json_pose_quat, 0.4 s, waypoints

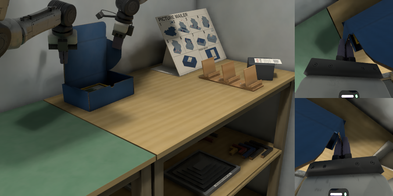R 375 -225 188, 27 15 -95, 67 -74 7, 2. L 350 37 188, 30 -9 -95, -51 -86 -7, 2. Base. Camera -703 603 488, 68 -63 -37, -68 -73 -2
{"right": {"position": [0.375, -0.225, 0.188], "rotation": [0.020, -0.920, -0.359, -0.155], "gripper": 0.002}, "left": {"position": [0.350, 0.037, 0.188], "rotation": [0.005, 0.951, -0.268, 0.157], "gripper": 0.002}, "base": [0.000, 0.000, 0.000]}

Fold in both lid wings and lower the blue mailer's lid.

{"right": {"position": [0.359, -0.215, 0.183], "rotation": [0.013, -0.953, -0.225, -0.200], "gripper": 0.000}, "left": {"position": [0.336, 0.025, 0.182], "rotation": [-0.009, 0.971, -0.132, 0.200], "gripper": 0.000}}
